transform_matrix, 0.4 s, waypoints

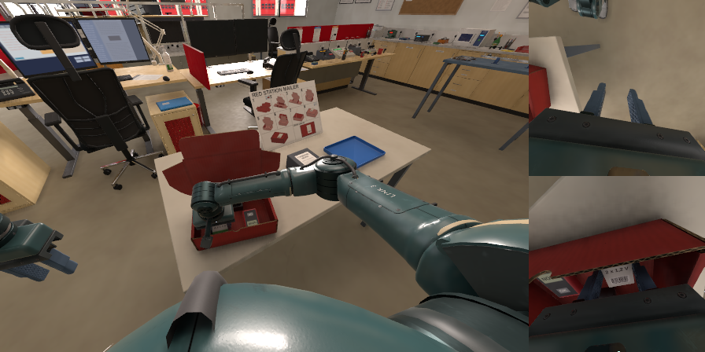R 453 34 22, 21 -1 -98, 3 100 -1, 50. L 347 345 172, 0 -1 -100, 2 100 -1, 40. Base. Head -16 43. Camera 108 -23 550, 70 -20 -68, -27 -96 0
right matrix: -0.977 0.030 0.211 0.453 0.027 1.000 -0.014 0.034 -0.212 -0.008 -0.977 0.022; gripper: 0.050
left matrix: -1.000 0.019 0.003 0.347 0.019 1.000 -0.009 0.345 -0.004 -0.009 -1.000 0.172; gripper: 0.040
base: 0.000 0.000 0.000
head: -0.278 0.750

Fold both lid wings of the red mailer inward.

right matrix: -0.977 -0.002 0.213 0.451 -0.003 1.000 -0.005 0.024 -0.213 -0.005 -0.977 0.119; gripper: 0.064
left matrix: -0.893 0.443 0.075 0.417 0.435 0.894 -0.105 0.297 -0.113 -0.061 -0.992 0.196
head: -0.276 0.750
